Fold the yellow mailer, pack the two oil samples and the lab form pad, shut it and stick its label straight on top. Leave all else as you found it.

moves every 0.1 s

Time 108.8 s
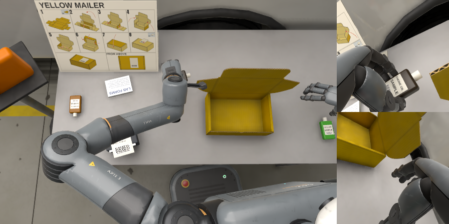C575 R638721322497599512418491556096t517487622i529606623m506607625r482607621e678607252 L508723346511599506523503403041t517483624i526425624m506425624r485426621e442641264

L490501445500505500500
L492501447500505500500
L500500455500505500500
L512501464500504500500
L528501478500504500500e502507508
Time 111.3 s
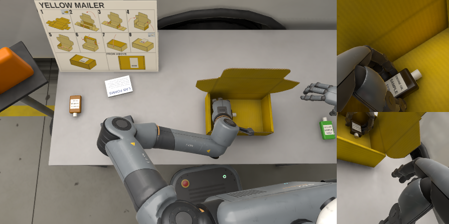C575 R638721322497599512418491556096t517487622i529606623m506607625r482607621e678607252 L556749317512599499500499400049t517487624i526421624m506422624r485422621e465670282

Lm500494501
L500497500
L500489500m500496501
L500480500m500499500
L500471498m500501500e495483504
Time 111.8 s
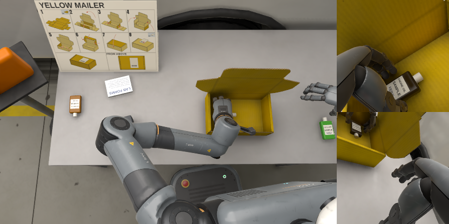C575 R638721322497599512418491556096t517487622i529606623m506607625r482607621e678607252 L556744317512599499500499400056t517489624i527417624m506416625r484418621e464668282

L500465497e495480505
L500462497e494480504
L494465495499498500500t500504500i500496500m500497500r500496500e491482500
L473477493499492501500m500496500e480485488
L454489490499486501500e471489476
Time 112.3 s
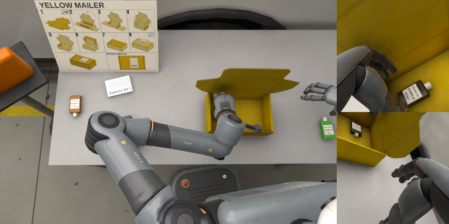C575 R639722322497599512418491556096t517487622i529606623m506607625r482607621e678607252 L551727314511599499505499400061t517492624i527415624m506415625r484415621e458658281

L447494489499484501500r500498500e468489470
L451496490499485501500e473489471
L467497493499490501500
L481499496499494501500e489500484
L486499498500495501500e491511482
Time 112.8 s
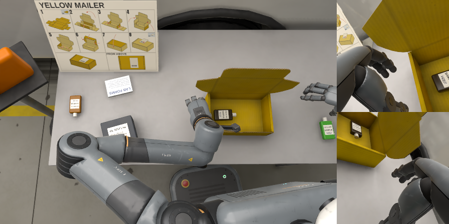C575 R638721322497599512418491556096t517487622i529606623m506607625r482607621e678607252 L530724310510599500528497404063t517493624i527414624m506413625r484413621e445654268

L489499498500496500500e492532471
L486499498500496500500e495551457
L483500497500495501500e500552454
L479500497500494501500e503542455
L466500499499490501500e503532450
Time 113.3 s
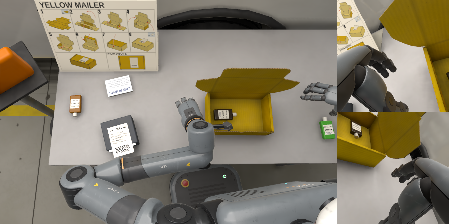C575 R638721322497599512418491556096t517487622i529606623m506607625r482607621e678607252 L522724309510600501536497407063t517493624i527414624m506413625r484413621e443675247

L453501500499485501500e499518451
L447503503500483501500e493498464
L446505506500483502500
L446505508499483502500
L447505509499484501500
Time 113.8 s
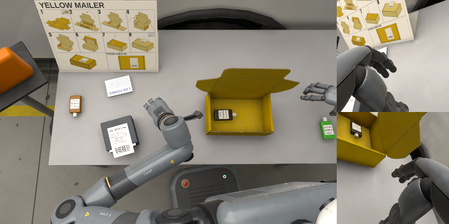C575 R638721322497599512418491556096t517487622i529606623m506607625r482607621e678607252 L494725311508600501562496422063t517493624i527414624m506413625r484413621e440675228

L447505509499484501500e492482489
L447504508499484502500e493483493
L447504508499484502500e495487495
L447505508500483501500e497491496
L447505508500483501500
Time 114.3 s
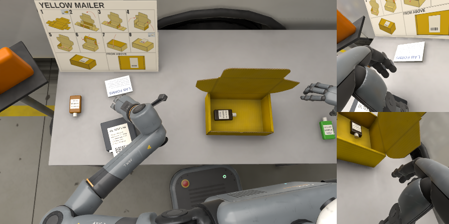C575 R638721322497599512418491556096t517487622i529606623m506607625r482607621e678607252 L468728316505600501581496442063t517493624i527414624m506413625r484413621e437667224

L447505508499484502500
L448505508499484502500
L448505509499484501500
L447505509499484501500e500500510
L447505508499484502500
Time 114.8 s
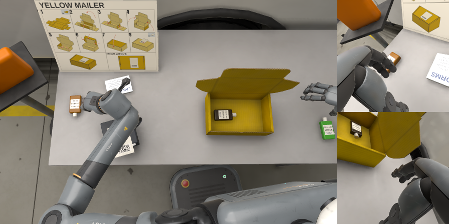C575 R638721322497599512418491556096t517487622i529606623m506607625r482607621e678607252 L439731321504600500595497469063t517493624i527414624m506413625r484413621e436666226

L447504508499484502500
L448505508499484501500
L448505509500484502500
L453504508500485502500
L472502505500491501500
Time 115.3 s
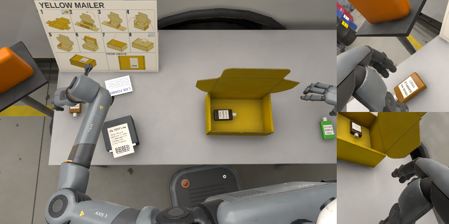C575 R638721322497599512418491556096t517487622i529606623m506607625r482607621e678607252 L407734326501600499600499502063t517493624i527414624m506413625r484413621e439670236

hold
hold
hold
L500500499
hold
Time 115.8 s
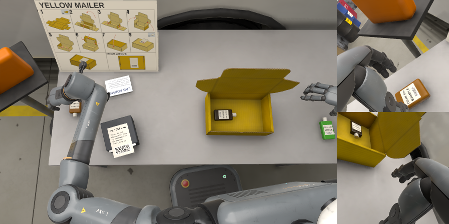C575 R638721322497599512418491556096t517487622i529606623m506607625r482607621e678607252 L405734326500600499600500505064t517493624i527414624m506413625r484413621e439671238

hold
hold
hold
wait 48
L501516502499499501500
L501531503e507511510
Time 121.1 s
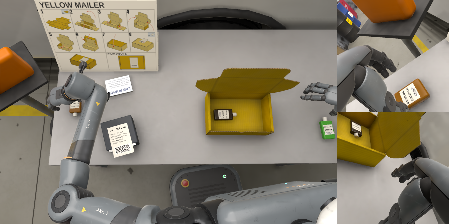C575 R638721322497599512418491556096t517487622i529606623m506607625r482607621e678607252 L405736326500600499600500505064t517493624i527414624m506413625r484413621e440672239

L501532502
L500523501
L500517500
L500512499
L500507499
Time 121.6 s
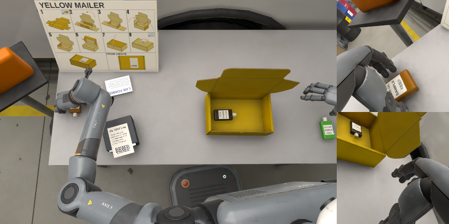C575 R638721322497599512418491556096t517487622i529606623m506607625r482607621e678607252 L405749327500600498600501505064t517493624i527414624m506413625r484413621e443677241

hold
hold
Lt500497500i500504500m500503500r500503500
Lt500492500i499509500m500509500r501509500
Lt500488500i499513500m500512500r501512500
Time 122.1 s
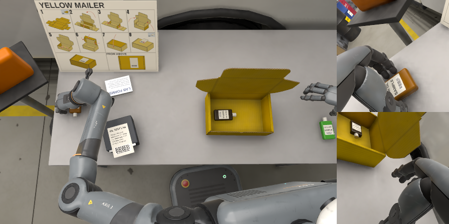C575 R638721322497599512418491556096t517487622i529606623m506607625r482607621e678607252 L405750327499600499600501505053t517489624i527419624m506418625r484418621e443677241

Lt500489500i499511500m500512500r501511500
Lt500492500i500505500m500506500r500505500
Lt500500499i500501500m500500499r500505500
Lt501493499i500503500m500500499r500501500
Lt501487498i500507499m500503499
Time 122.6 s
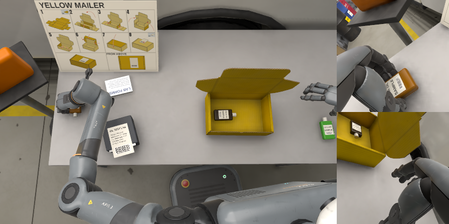C575 R638721322497599512418491556096t517487622i529606623m506607625r482607621e678607252 L405750327499600499600501505043t517484623i526425625m506425624r485426621e443677241

Lt501484498i499508499m500504499r500502500
Lt501483497i499510498m500506499
Lm500506499
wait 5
R505500512500497500500 L500491500
R510500524500495500500 L500480500
R513501528499494500500 L500466501
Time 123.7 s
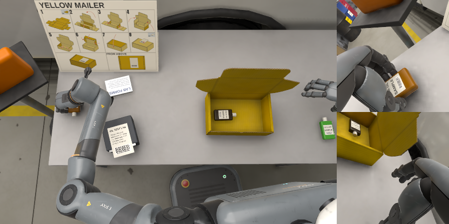C575 R640721327497599512416491553096t517487622i529606623m506607625r482607621e679609255 L405746327499600499600501505041t517483623i526426625m506426625r485426621e442675240

R512501526499495500500 L503456501
R508501515500497500500 L513454499e490481493
L525459497500501500500e491482493
L539475496500506500500
L550492496500512500500
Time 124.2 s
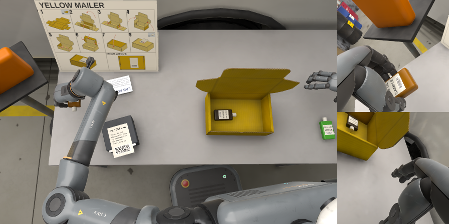C575 R644722334496599511413491549096t517487622i529606623m506607625r482607621e680614258 L416725326499600499600501501041t517483623i526426625m506426625r485426621e438667236

L555500496500515500500
L556501495500515500500
L556501495500515500500
L555501495500516500500e501503498
L555501495500516500500e502504501
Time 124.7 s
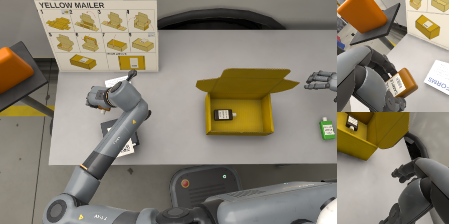C575 R644722334496599511413491549096t517487622i529606623m506607625r482607621e680614258 L446725323498600500596502473041t517483623i526426625m506426625r485426621e438669232

L555500496500515500500e503507504
L555500496500515500500e505510506
L555500495500515500500e506512508
L555500495501515500500e508513511
L555500496501515500500e510515514
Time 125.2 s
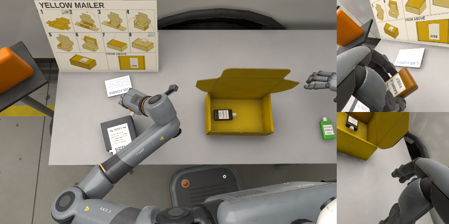C575 R644722334496599511413491549096t517487622i529606623m506607625r482607621e680614258 L476725320497600502585503447041t517483623i526426625m506426625r485426621e441675236

L555499496500516500500e512516516
L555500495500516500500t500484498r500503499e513516518
L555500495500515500500e515516520
L555500496500515500500e518516522
L555500496501515500500e520515523
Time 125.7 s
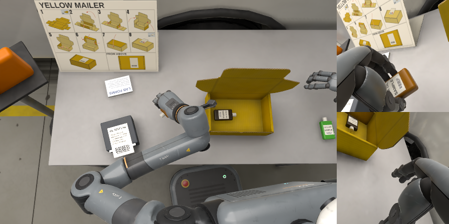C575 R644722334497599511413491549096t517487622i529606623m506607625r482607621e680614258 L506725318497600503565504424041t516484624i526426625m506426625r485426621e449684246

R500500500 L555500495501515500500e522514524
L554500495500515500500e524513525
L555500496500515500500e526512525
L555500495500516500500e528510525
L554499495500516500500e529508524
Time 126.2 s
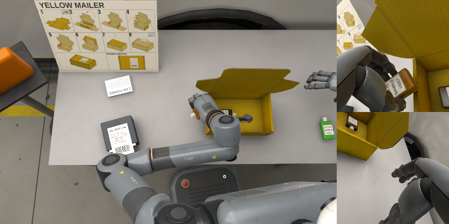C575 R644722334497599511413491549096t517487622i529606623m506607625r482607621e680614258 L536725315497600505541506409041t516484624i526426625m506426625r485426621e463691260

L554499495501515500500e531507524
L555500495501515500500e533505523
L555500495500515500500e534503522
L554500495500515500500e534501520
L553501496500515500500e534500518
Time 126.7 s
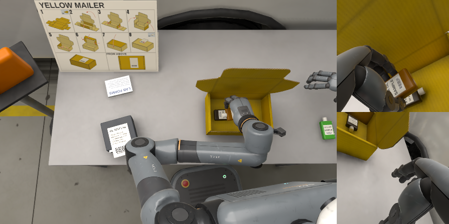C575 R644722334497599511413491549096t517487622i529606623m506607625r482607621e680614258 L566725312498600507513507401041t516484624i526426625m506426625r485426621e482693273

L550505497500515500500e532499514
L537521502496509499500e524502506
L522538506492503499500e516505499
L509546505493501499500e507507494
L501544502e501508492
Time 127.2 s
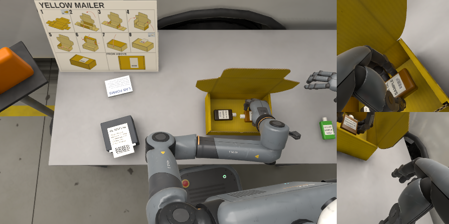C575 R644722334496599511413491549096t517487622i529606623m506607625r482607621e680614258 L584739313498600499498499400041t516484624i526426625m506426625r485426621e494695276

L498534501e498507492
L498523500t501487498i500507499m500504499r500501500e499504495
L499512500t500496500i500502500m500501500
L499505500t500501500i500499500m500499500r500499500
Lt500501500i500498500m500498500
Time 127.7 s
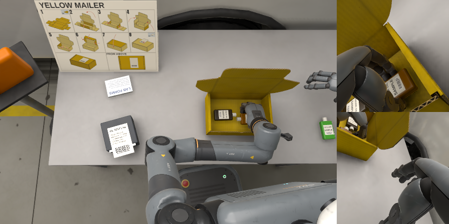C575 R644722334496599512413491549096t517487622i529606623m506607625r482607621e680614258 L584749313499600499498499400043t516485624i526426624m506425625r485426621e494697274

Lt500501500i500497500m500498500r500498500
Lt500502500i500497500m500497500r500497500
Lt500506500i501493500m500493500r499493500
Lt501507500i501491500m500491500r499493500
Lt501507500i501490500m500491500
R500500501 Li501491501
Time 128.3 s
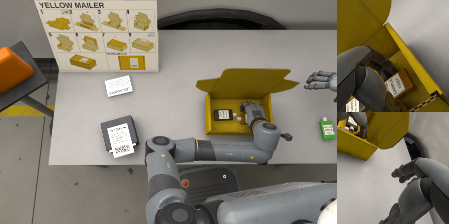C575 R644722334496599512413491549096t517487622i529606623m506607625r482607621e680614258 L584749313499600499498499400055t517490624i527419624m506418624r484418621e494697273

Lm500495501
R501500501
Lt500498500m500499500
Lt500497500
Lm500501500
Li500498500m500499500
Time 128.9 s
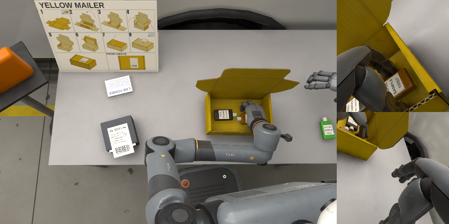C575 R644722334496599512413491549096t517487622i529606623m506607625r482607621e680614258 L584749313499600500498500400059t517491624i527417625m506414624r484417621e494697273

Lt500492500i500504500m500503500
L498502501t501485499i499508499m500504500
L498494501t501483498i499509499m500506499
L499484500t501488498m500506499
L500472499t500497500i500505500m500505500r501510500
